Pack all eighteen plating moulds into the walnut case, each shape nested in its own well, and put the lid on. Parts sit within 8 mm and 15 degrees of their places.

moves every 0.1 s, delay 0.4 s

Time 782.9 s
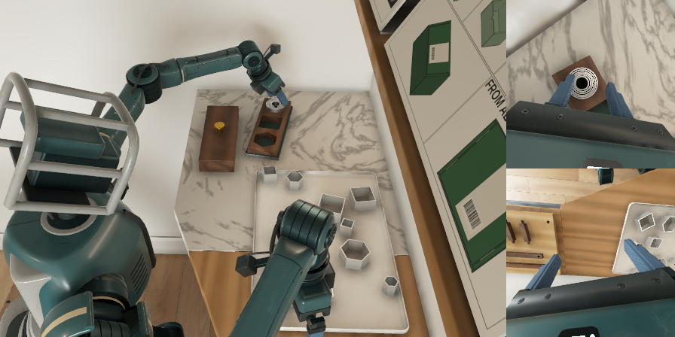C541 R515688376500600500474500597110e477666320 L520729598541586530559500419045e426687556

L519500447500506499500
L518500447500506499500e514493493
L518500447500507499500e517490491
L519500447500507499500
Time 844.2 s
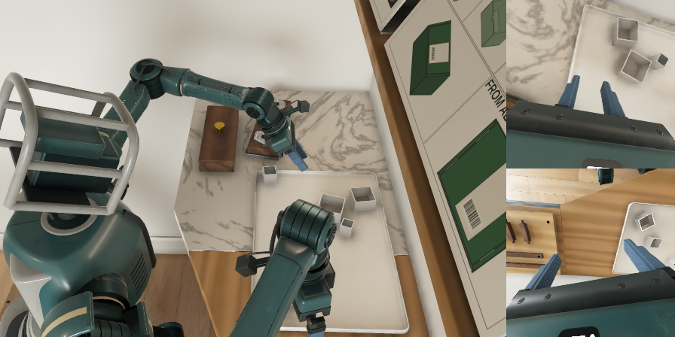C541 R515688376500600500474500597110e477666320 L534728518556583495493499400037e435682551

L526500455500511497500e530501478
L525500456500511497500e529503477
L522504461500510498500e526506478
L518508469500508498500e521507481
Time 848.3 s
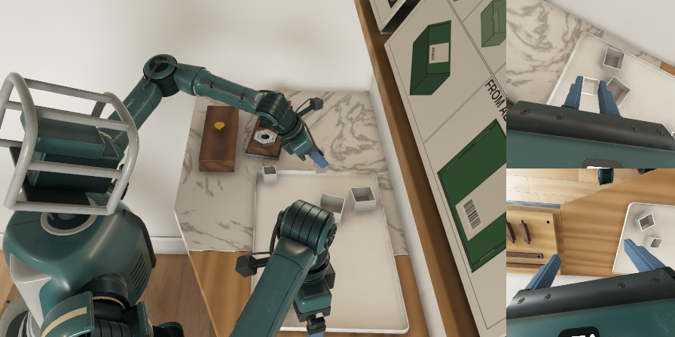C541 R515688376500600500474500597110e477666320 L541719520560579516526500403026e440674545

L484500538500482500500
L483500538501481501500
L483500539501481501500
L483500538500482500500
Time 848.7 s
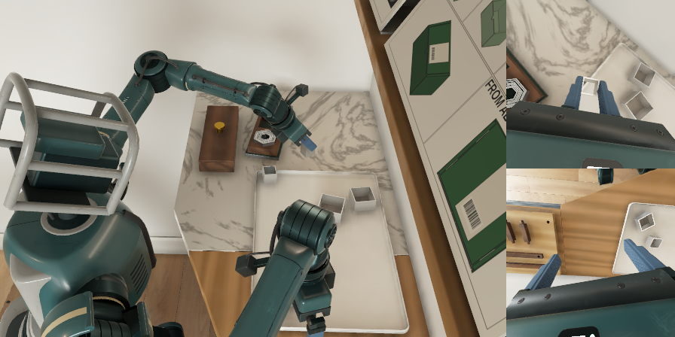C541 R515688376500600500474500597110e477666320 L534719537553579532551500414026e434675549

L483500538500482500500e493501503
L482500538500482500500e495498501
L482500537500482500500
L482500537500481501500
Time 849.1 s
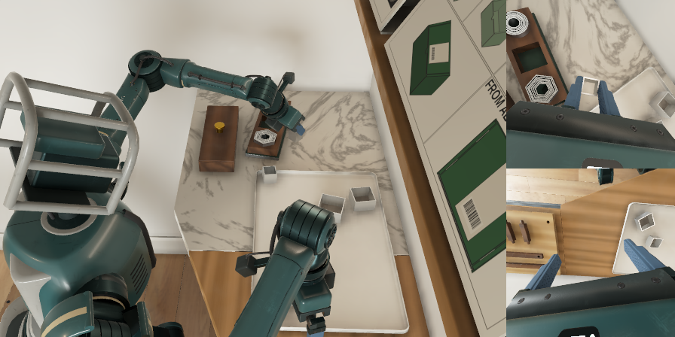C541 R515688376500600500474500597110e477666320 L527719554542579545573500432026e431676551

L483501537500482501500
L483503536501482500500
L486511529501486500500
L490517520500490500500
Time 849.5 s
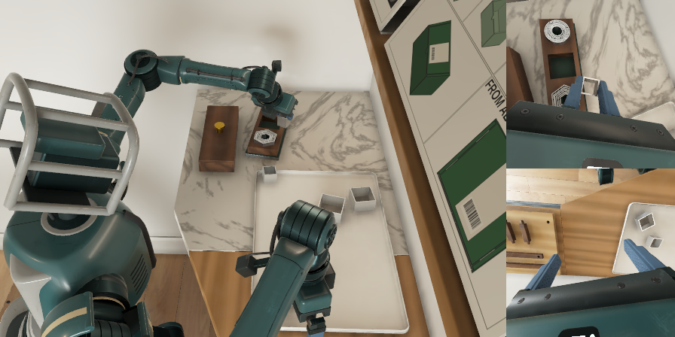C541 R515688376500600500474500597110e477666320 L519719570528579554589500454026e429676551

L494518511500494500500
L497514504
L499508500
hold
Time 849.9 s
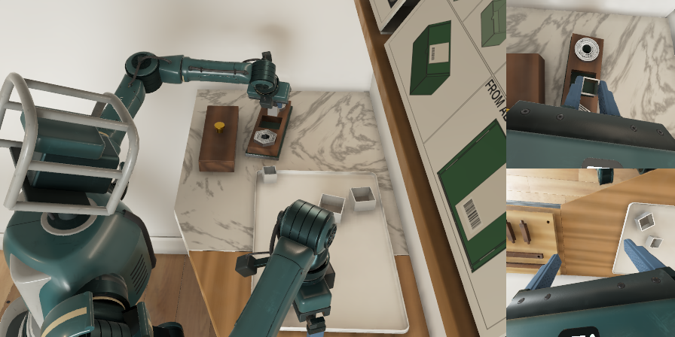C541 R514688376500600500474500597110e477666320 L512723584514579560597500476026e429679552

L501500500
hold
hold
L501504499
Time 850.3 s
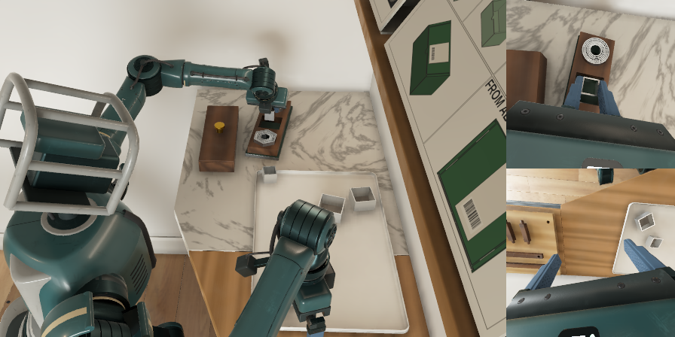C541 R515688376500600500474500597110e477666320 L511728586512579560598500480026e429680553

L501509499
L500514500
L500515500
L500513500
L500511500
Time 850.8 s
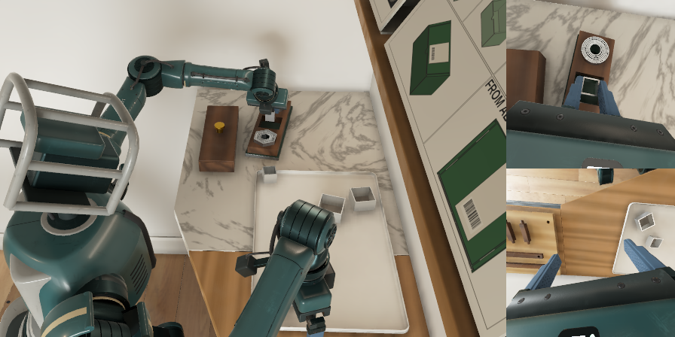C541 R515688376500600500474500597110e477666320 L512729586512579560598500480026e430681553

L500509500
L500505500
L500502500
hold
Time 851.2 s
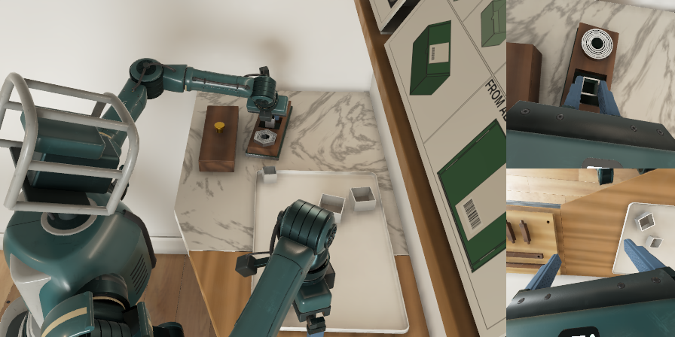C541 R515688376500600500474500597110e477666320 L512735586512579560598500480026e430683553

hold
L500500500500500500510
L500500500500500500508
hold
hold
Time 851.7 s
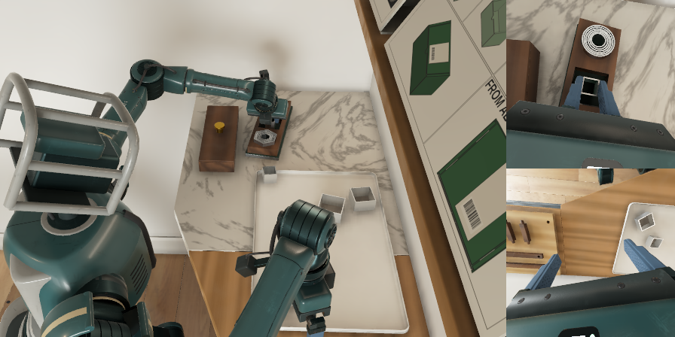C541 R515688376500600500474500597110e477666320 L512737586512579560598500479026e430684553

L500498500
L500489500
L500479497500499500510
L499479481499497500500
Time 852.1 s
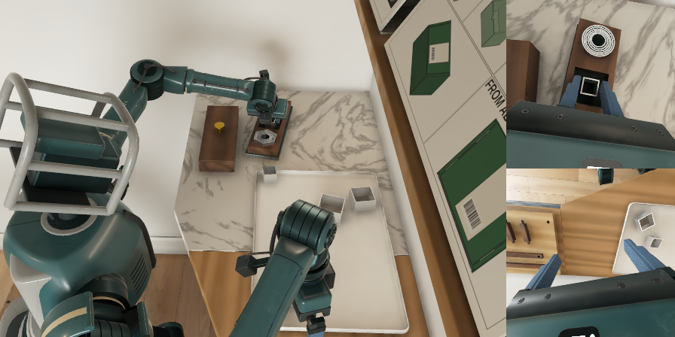C541 R515688376500600500474500597110e477666320 L512737586512579560598500479034e430684553

L499485463497494500500
L499492451496492501500e511489492
L499498447496491501500e515489490
L498501445496491501500e517490489
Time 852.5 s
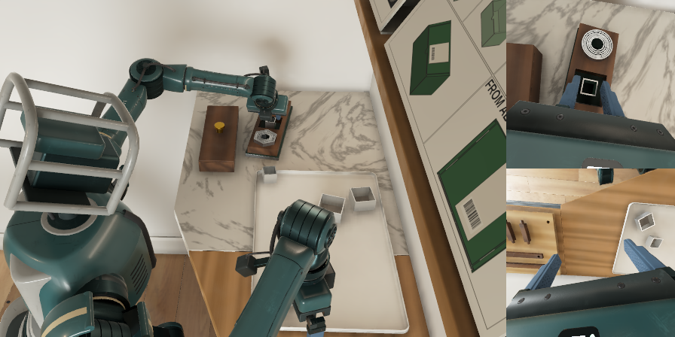C541 R515688376500600500474500597110e477666320 L512731585512579560598500481044e430682553

L498501446496491500500e518492488
L499501446496491500500e520492486
L499502446496491501500
L498504452496492501500
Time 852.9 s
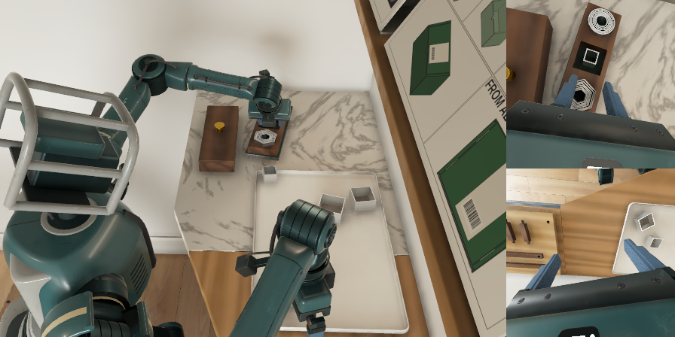C541 R515688376500600500474500597110e477666320 L511728563505582557600500492044e436677549

L499508459496493500500
L499513472497495500500
L499515486
L500510495
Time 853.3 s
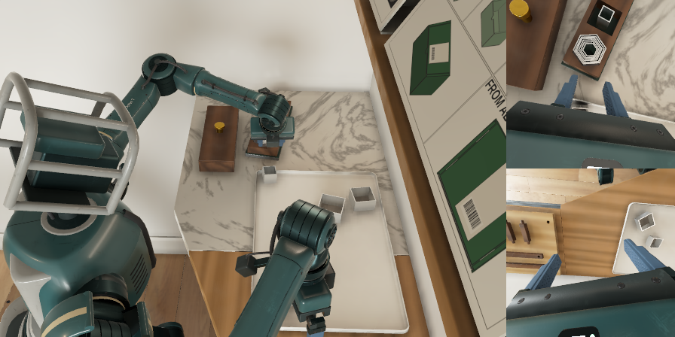C541 R515688376500600500474500597110e477666320 L510729540498585553600500505044e444675543

hold
L500501500
hold
hold
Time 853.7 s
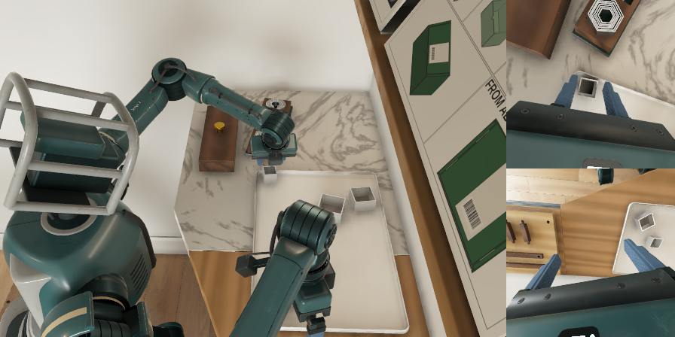C541 R515688376500600500474500597110e477666320 L509734530495587550599500511044e448676541

hold
L500506500
L500511500500499500500
L499512500
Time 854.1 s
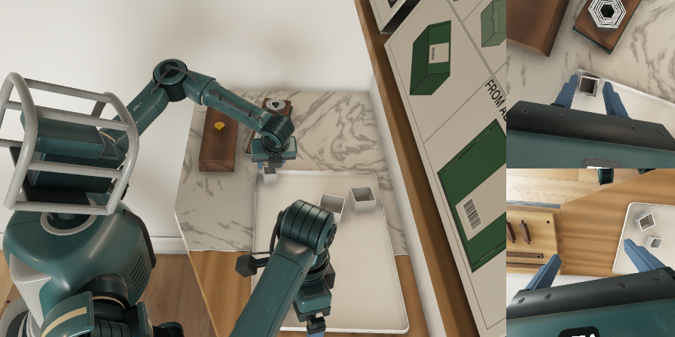C541 R515688376500600500474500597110e477666320 L510734530495587550599500511044e448677541

L500509500
L500505500
L500502500
hold
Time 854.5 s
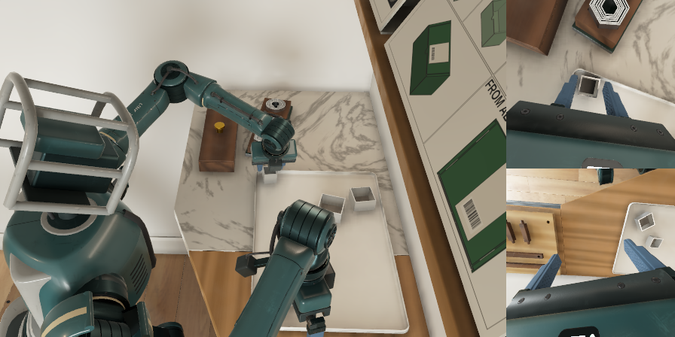C541 R515688376500600500474500597110e477666320 L509738530494587550599500512044e449678541

L500500500500500500480
hold
hold
hold
hold
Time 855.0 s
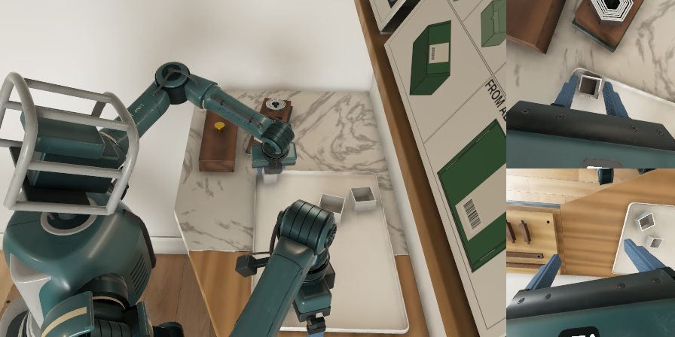C541 R515688376500600500474500597110e477666320 L509739530494587550599500511044e449679541

hold
L500492500e499493498
L500479500
L500465502500501500500
L501456508
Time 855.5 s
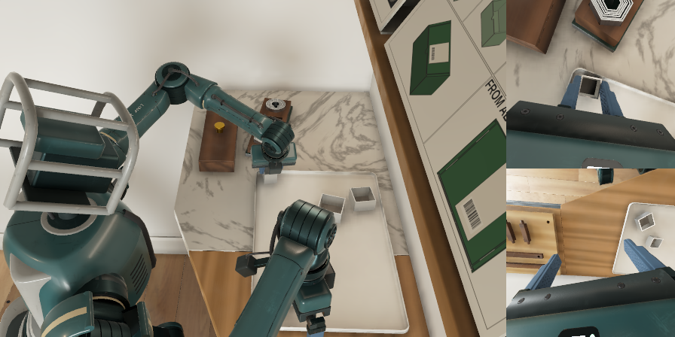C541 R515688376500600500474500597110e477666320 L509739530494587550599500512033e449679541

L501461521500503500500
L501477538500506500500
L501491549501508500500e479501514
L502498553501509500500e480503513
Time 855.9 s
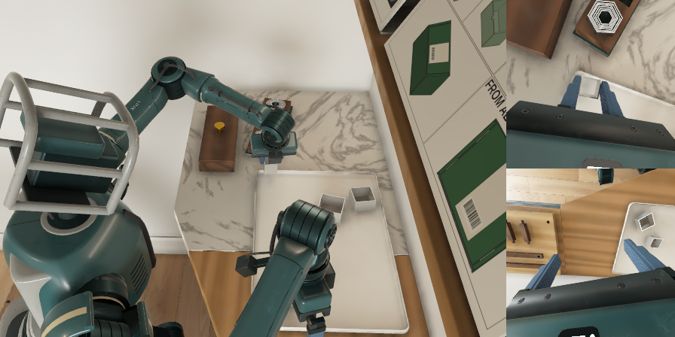C541 R515688376500600500474500597110e477666320 L510726531495587550599500511033e447673540

L502500551500509500500
L501500549500508500500
L501500546501507499500
L502500542501507499500
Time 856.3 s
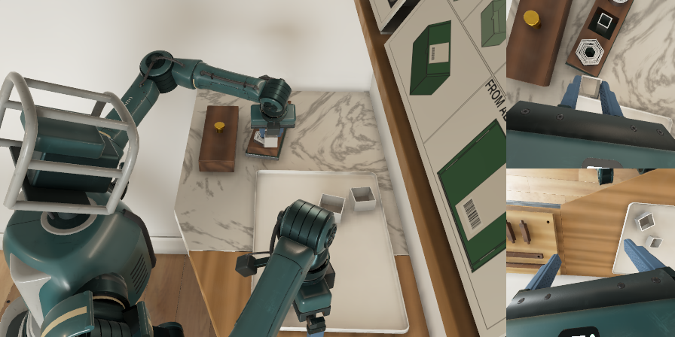C541 R515688376500600500474500597110e477666320 L510719550500587550600500500033e439673546

L502500537500506499500
L501501533500505500500e495503503
L501504528501505500500e496502502
L501508523501504499500
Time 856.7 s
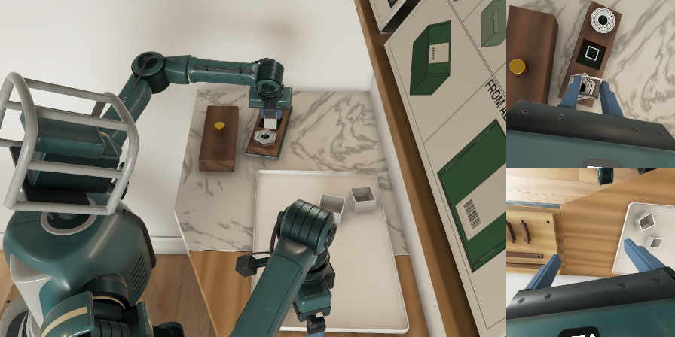C541 R515688376500600500474500597110e477666320 L511720570505587550599500489033e433677550

L500512517500503499500
L500513510
L500511504
L501509502
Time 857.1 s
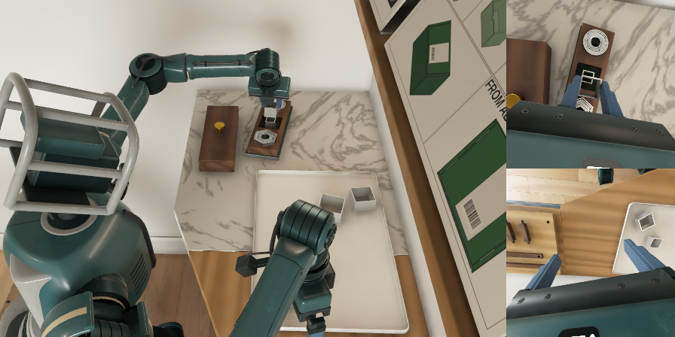C541 R515688376500600500474500597110e477666320 L512722583509587549598500482033e432679551

L500505501
L500502500
hold
hold
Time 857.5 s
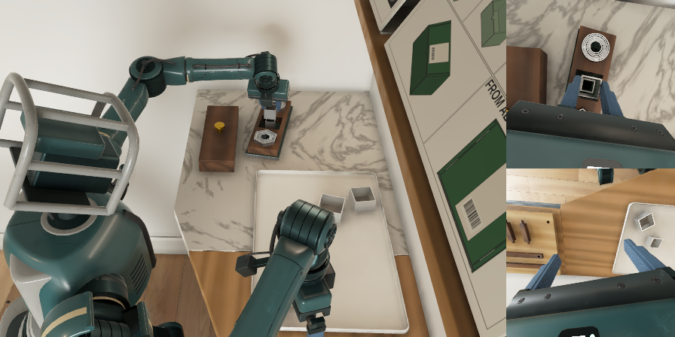C541 R515688376500600500474500597110e477666320 L512726586510587549598500480033e431681552

hold
L500501500
L500503500500501500500
L500504500
L500505500
L500506500
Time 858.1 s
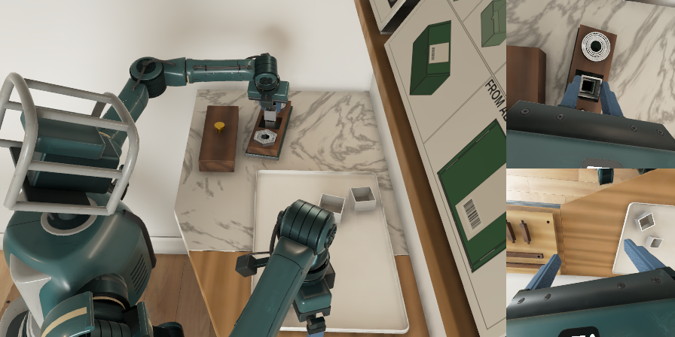C541 R515688376500600500474500597110e477666320 L512727586510587549598500480033e431681552

L500506500
L500505500
L499505499
L499506499
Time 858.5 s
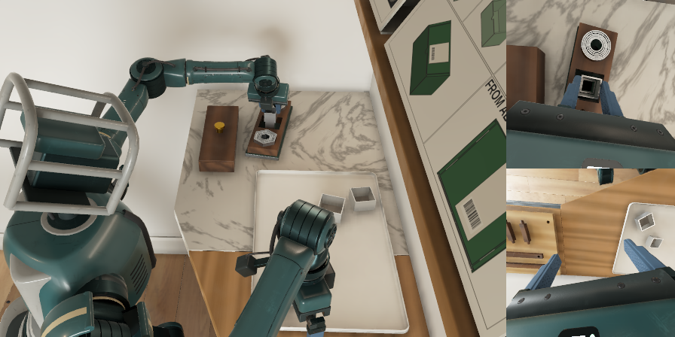C541 R515688376500600500474500597110e477666320 L512729586510587549598500479033e431682553

L500506500
L500506500
L500506500
L500506500
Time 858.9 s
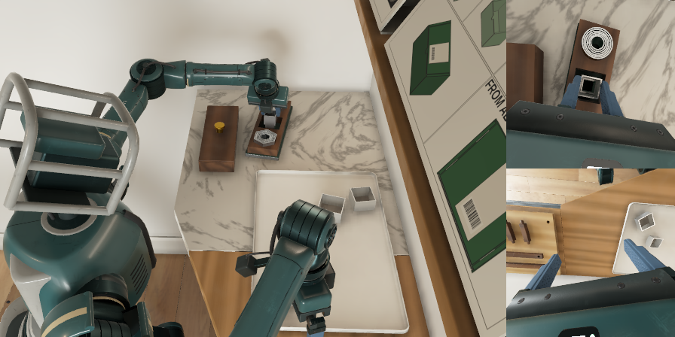C541 R515688376500600500474500597110e477666320 L512732586511587549598500479033e431683553

L500505500
L500505500
L500506500
L500506500
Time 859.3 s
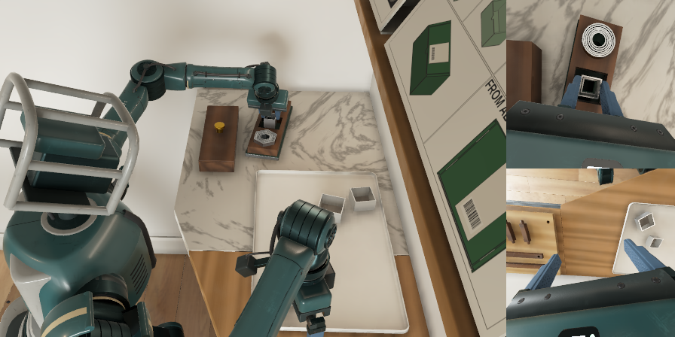C541 R515688376500600500474500597110e477666320 L512734586510587549598500479033e431684553

L500504500
L500502500
hold
hold
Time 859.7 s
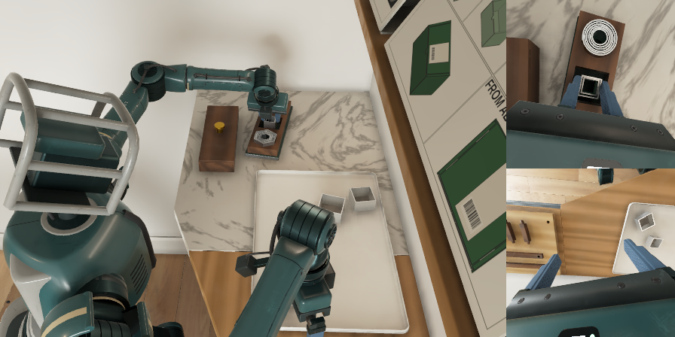C541 R515688376500600500474500597110e477666320 L512737586510587549598500479033e431685554

L500501500500500500510
L500501500500500500507
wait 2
L500494500
L500483500
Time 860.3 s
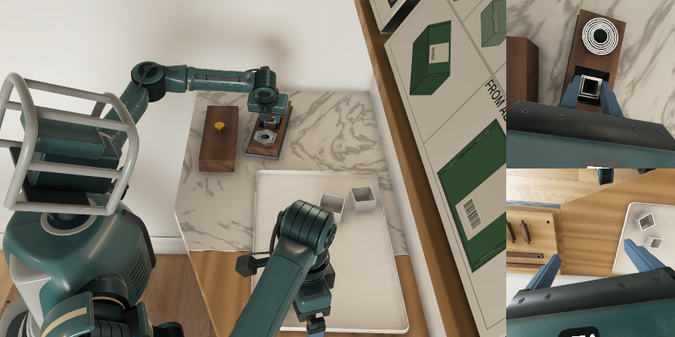C541 R515688376500600500474500597110e477666320 L512737586510587549598500479038e431685554

L502477491500503500511e499489498
L505481473500508500500e497488498
L507488457500513500500e496491499
L509495449500515500500
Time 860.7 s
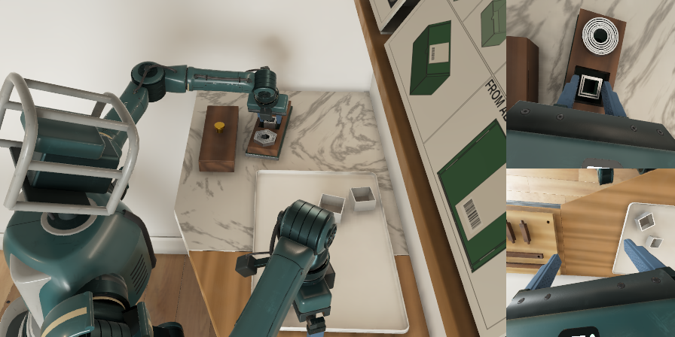C541 R515688376500600500474500597110e477666320 L512736586510587549598500479040e431685553

L510499446500516500500
L510501445500516501500
L510501445500516501500e508493495
L510500445499516500500e511492493
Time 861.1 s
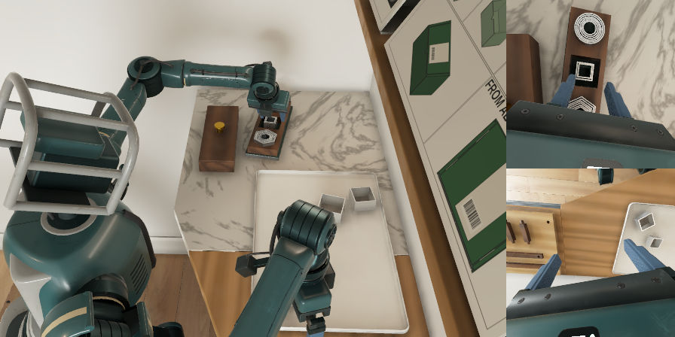C541 R515688376500600500474500597110e477666320 L514728572517586547594500466051e429681553

L509500445499516500500e511493493
L509500444500516500500e514494491
L509500445500516500500e516494490
L510500445499516500500e518494488
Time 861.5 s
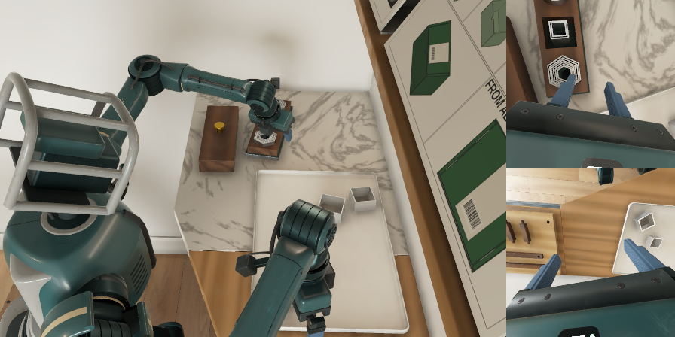C541 R515688376500600500474500597110e477666320 L518729549528586542583501444051e433678551

L509500445499516500500e520494486
L509500444500517500500e521495485
L509500444500517500500e522495483
L509501444499516500500e523495481
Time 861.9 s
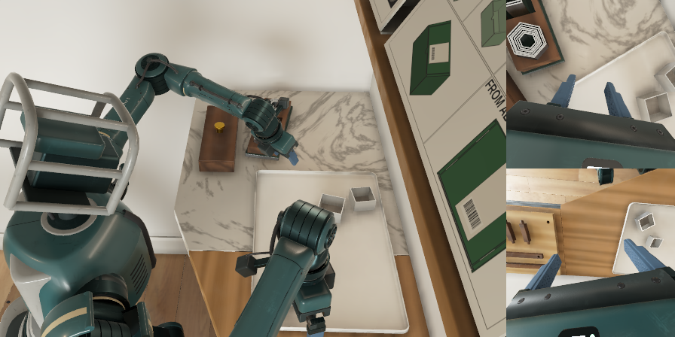C541 R515688376500600500474500597110e477666320 L522728525537586534567500426051e439675546

L509500445499516500500e523496479
L509499445500516500500e523496477
L509500445500516500500e523498476
L509500444500517500500e522499475
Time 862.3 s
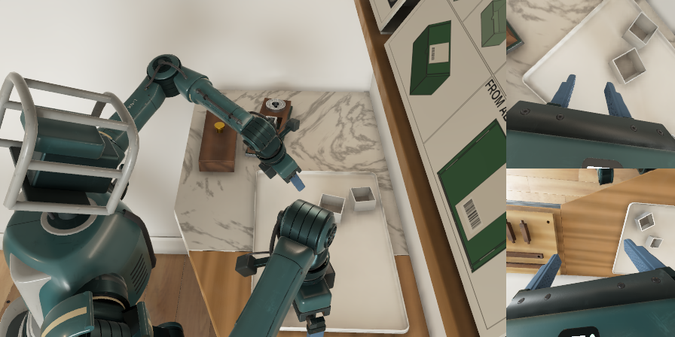C541 R515688376500600500474500597110e477666320 L525729500544586524547501412051e449673538

L509500445499516499500e521500473
L508500444499516499500e521500471
L508501447500515500500
L507504453500514500500
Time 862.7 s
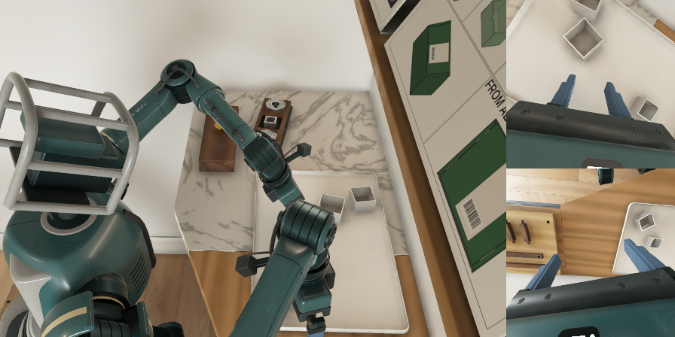C541 R515688376500600500474500597110e477666320 L529729476548587513525501403051e459672527

L505509463499511500500
L503514478499507500500
L502513489
L501507496500501499500
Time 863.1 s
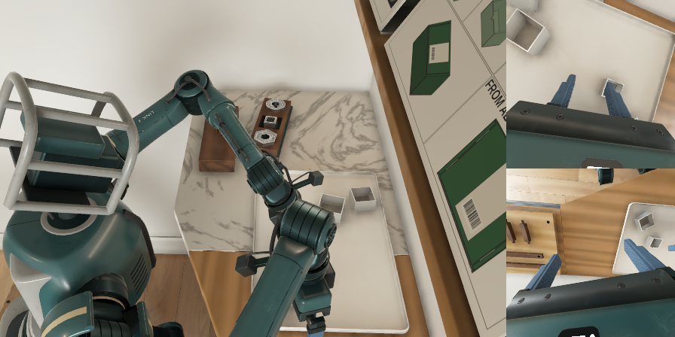C541 R514688376500600500474500597110e477666320 L532729452550587502502501400051e468673515

hold
hold
L500500501
L499503500
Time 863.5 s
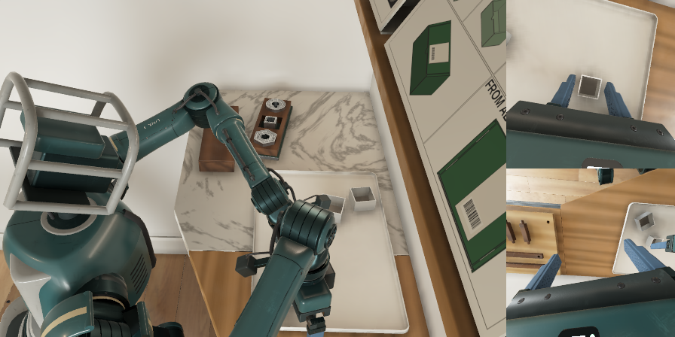C541 R515688376500600500474500597110e477666320 L533734443550587497493500400051e470676511

L499509500500500501500
L499512500
L499512500
L499508500
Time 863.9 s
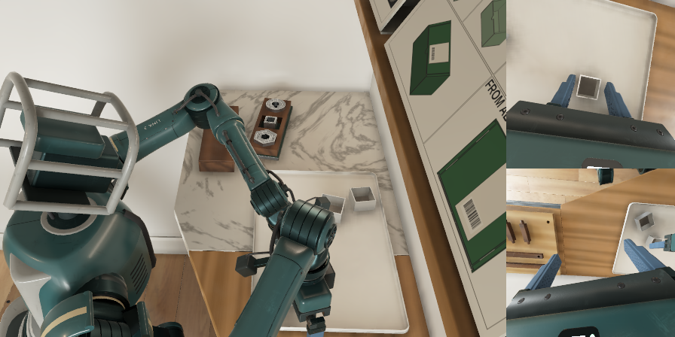C541 R515688376500600500474500597110e477666320 L533734444550586497493500400051e470676511

hold
hold
L500500500500500500480
hold
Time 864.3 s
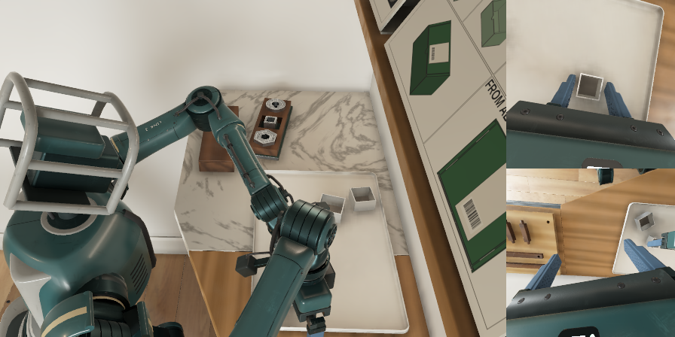C541 R515688376500600500474500597110e477666320 L533739444550587497493500400051e471678511

hold
hold
L500499500e498495500
L500487500
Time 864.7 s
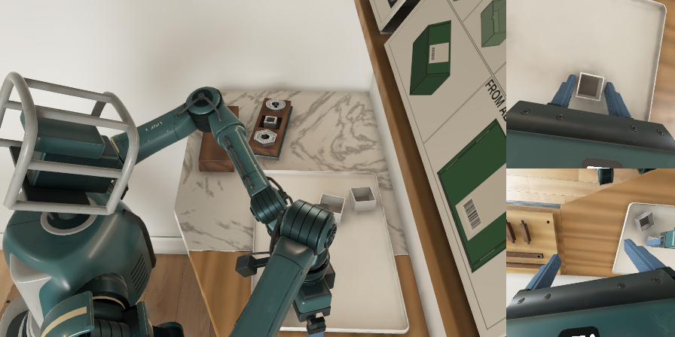C541 R515688376500600500474500597110e477666320 L533739444550587497493500400041e471678511

L500472500
L499460505500498500500
L499456513500496500500
L497467529500492500500
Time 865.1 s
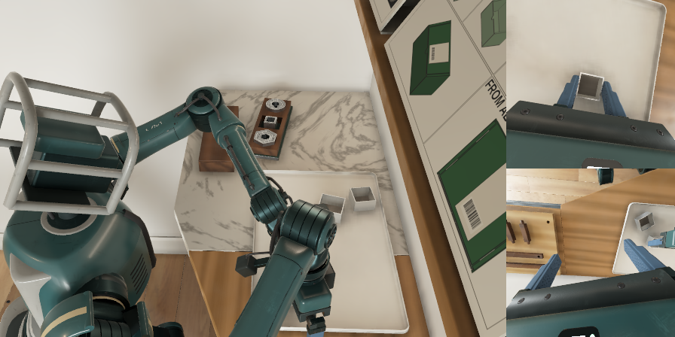C541 R515688376500600500474500597110e477666320 L533739444550587497493500400040e471676511

L494484545500488500500e481490525
L492495553500485500500e479494529
L492499555500484501500e478497529
L492501555500484501500
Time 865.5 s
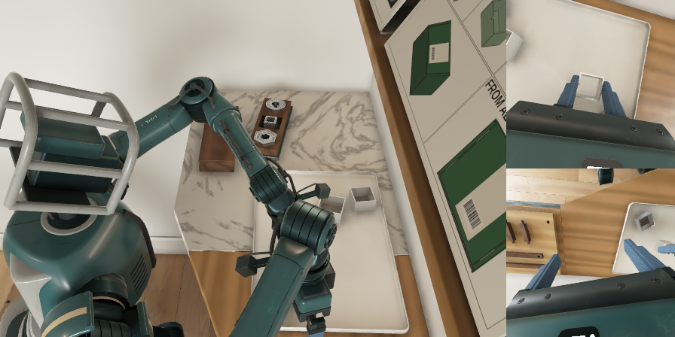C541 R515688376500600500474500597110e477666320 L532722448550587499497500400040e466670515

L492500555500484500500
L491500555500483500500
L491500555501484500500e478502522
L492500554501484500500e478502520
